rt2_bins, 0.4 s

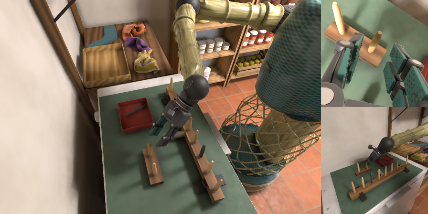R 724 354 136, 55 37 -75, 55 -83 0, 43. Camera 713 713 731, 1 -65 -76, -100 0 -1

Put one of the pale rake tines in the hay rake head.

0 142 138 110 128 128 128 164
